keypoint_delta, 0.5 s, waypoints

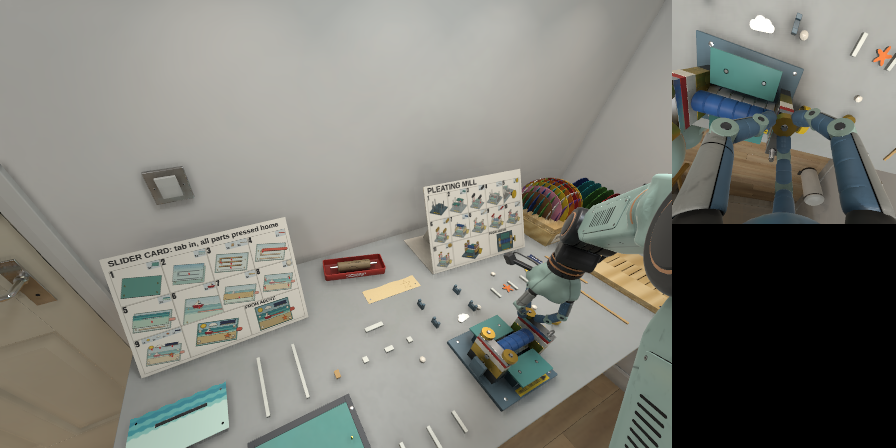R 472 543 366, 0 100 0, 98 0 20, 21, tips 0 -18 146, 16 9 146, -16 9 146. Base. Camera 668, 0 60 80, 100 0 0

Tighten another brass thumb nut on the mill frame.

R500498500524500531478501473t500513494i482491491m517490491 B500500500
